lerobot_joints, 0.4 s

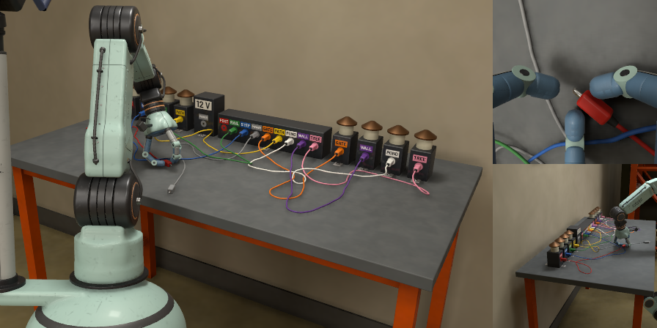R joints 1 8 105 -18 76 -32, 366 -83 12, -37 -30 -88, 69 54 -47, 29, tips 0 -22 133, 20 11 133, -20 11 133. Torso joints 17. Base. Camera -1051 -278 582, 93 -1 -37, -1 -100 2
{"j1.pos": 1.3, "j2.pos": 7.8, "j3.pos": 105.4, "j4.pos": -17.9, "j5.pos": 75.9, "j6.pos": -31.5, "grip.pos": 20, "thumb_x.pos": 0.0, "thumb_y.pos": -22.5, "thumb_z.pos": 132.8, "index_x.pos": 19.5, "index_y.pos": 10.9, "index_z.pos": 132.9, "middle_x.pos": -19.5, "middle_y.pos": 11.3, "middle_z.pos": 132.6, "t1.pos": 17.0, "forward.pos": 0.0, "left.pos": 0.0, "turn_left.pos": 0.0}

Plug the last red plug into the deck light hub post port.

{"j1.pos": 0.2, "j2.pos": 9.9, "j3.pos": 103.8, "j4.pos": -17.7, "j5.pos": 75.7, "j6.pos": -30.3, "grip.pos": 20, "thumb_x.pos": 0.0, "thumb_y.pos": -22.4, "thumb_z.pos": 133.1, "index_x.pos": 19.7, "index_y.pos": 10.9, "index_z.pos": 132.9, "middle_x.pos": -19.9, "middle_y.pos": 11.2, "middle_z.pos": 132.9, "t1.pos": 17.0, "forward.pos": 0.0, "left.pos": 0.0, "turn_left.pos": 0.0}
